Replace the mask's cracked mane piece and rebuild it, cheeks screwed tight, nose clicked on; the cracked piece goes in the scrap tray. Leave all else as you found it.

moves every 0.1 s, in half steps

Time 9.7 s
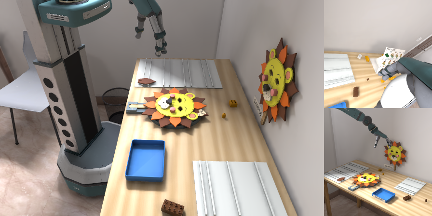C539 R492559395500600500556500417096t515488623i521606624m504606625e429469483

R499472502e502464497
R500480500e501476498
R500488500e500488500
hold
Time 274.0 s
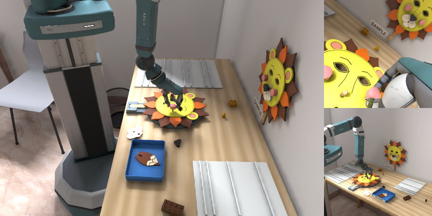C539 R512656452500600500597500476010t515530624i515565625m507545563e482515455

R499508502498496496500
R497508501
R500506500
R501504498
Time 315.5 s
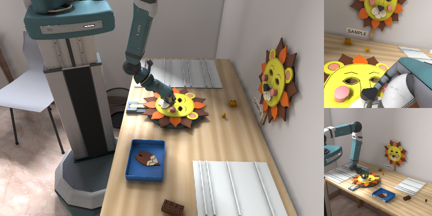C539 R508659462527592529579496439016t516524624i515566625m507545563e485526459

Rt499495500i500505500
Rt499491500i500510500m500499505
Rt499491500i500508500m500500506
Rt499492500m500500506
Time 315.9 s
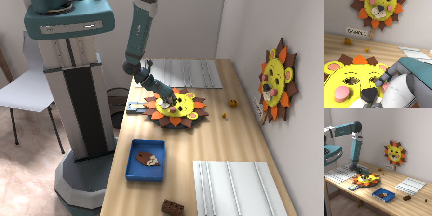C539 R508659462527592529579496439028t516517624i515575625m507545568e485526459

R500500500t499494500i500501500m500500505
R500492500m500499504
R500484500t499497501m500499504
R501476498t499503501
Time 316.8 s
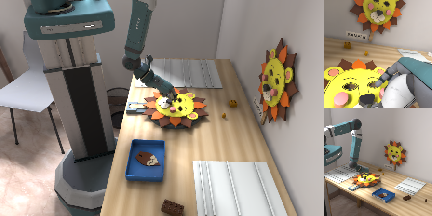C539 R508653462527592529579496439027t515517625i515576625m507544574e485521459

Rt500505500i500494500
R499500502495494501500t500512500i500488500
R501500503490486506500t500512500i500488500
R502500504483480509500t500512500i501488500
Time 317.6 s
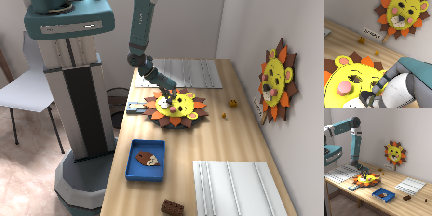C539 R509654464511598515593495463001t516535624i516557625m507544574e484517461

R503502506480470511500t500506498i501494498m499500500
R503502506482472511500t499498501i499505501
R501502507485476510500m500500501
R501500507487480506500i499505502
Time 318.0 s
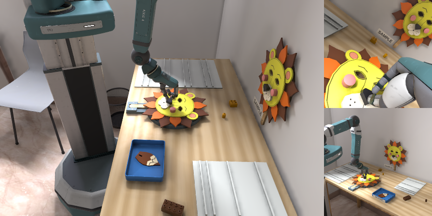C539 R509655464502600503598499481000t515536624i516557625m506544574e484515463

R501500505491484504500
hold
R500500500499498502500
hold
hold
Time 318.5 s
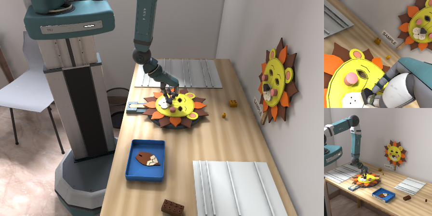C539 R509655465500600500599500487000t515536624i516558626m506544574e484514464

R500504500
R501508498
R501510498
R500510500
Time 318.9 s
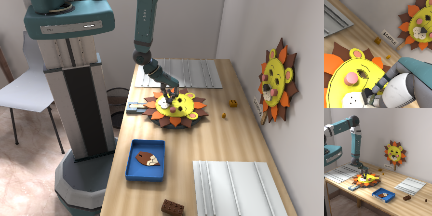C539 R509656464500600500599500487001t515535624i516558626m506544574e484515464

R498512499i500501500
R498514499
R497516501
R497518501
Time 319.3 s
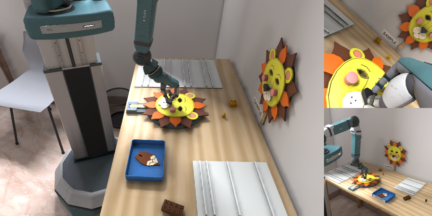C539 R509656464500600500599500487001t515535624i516558625m506544574e484515464

hold
hold
R497494489500502500500
R494472478500506500500
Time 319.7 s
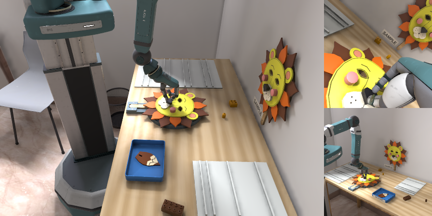C539 R509656464500600500599500486001t515535624i516559626m506544574e484515463

R495450472500508500500
R493444473500508500500
R497464482
R499488493
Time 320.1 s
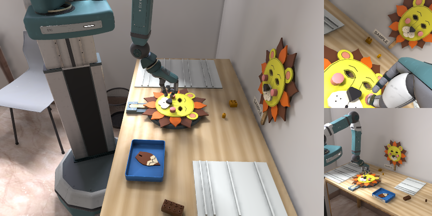C539 R508646459500600500598500481001t515536624i516559626m506544574e480506460

hold
R498500499
hold
hold
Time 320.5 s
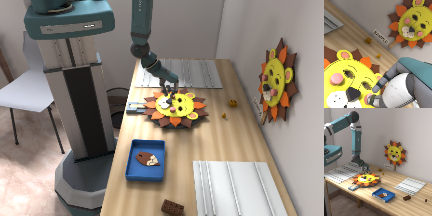C539 R508646459500600500598500481001t515536624i516559626m506544574e480505460

B500500504
B500500517
R499500502 B500500536
B500500553
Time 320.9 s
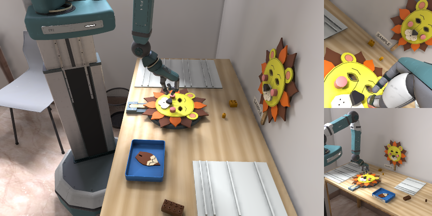C539 R509646464500600500599500486001t515536624i516559626m506544574e481505464

R501500503 B500500563
B500500567
B500500564
B500500554
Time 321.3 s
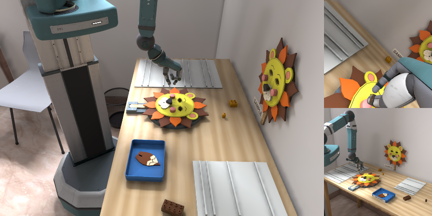C539 R512646485500600500600500504001t515536624i516559626m506544574e485505480

B500500538
B500500520
hold
R499500497
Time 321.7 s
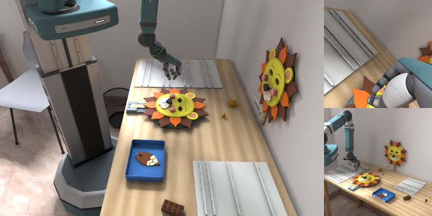C539 R512646493500600500599500512001t515536624i516559626m506544574e485505486

hold
hold
hold
R503488499t500491500i499508500
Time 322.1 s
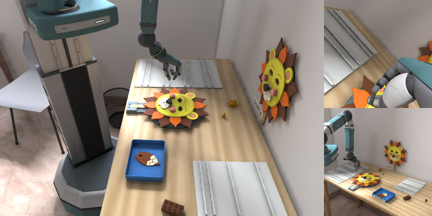C539 R512646493500600500599500511001t515536624i516559626m506544574e485505486

R504474500t500480500i499520500
R508462502t500469500i499530500
R511456501t500464500i500536499
R509458500t500470498i500529497
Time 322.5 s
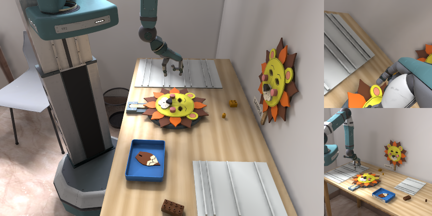C539 R513639493500600500599500511045t515506625i515589626m506544574e482499486

R506468501
R504482500
hold
hold
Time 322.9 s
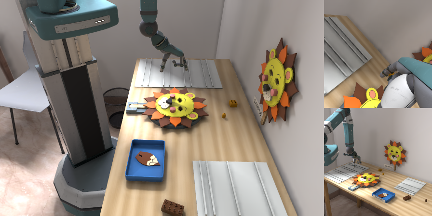C539 R514635493500600500599500511071t515489623i515606623m506544574e480494485

hold
hold
hold
hold
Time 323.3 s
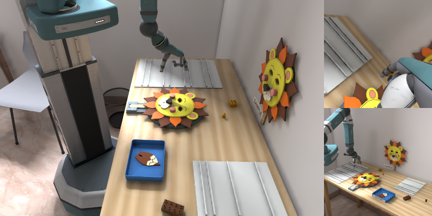C539 R514635493500600500599500511071t515488623i515606623m506544574e480494485

hold
hold
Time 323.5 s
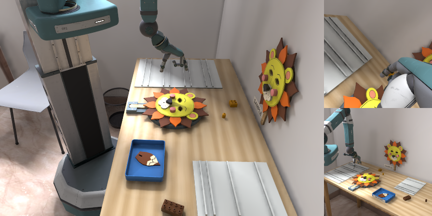C539 R514635493500600500599500511071t515488623i515606623m506544574e480494485

hold
hold
hold
hold
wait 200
done
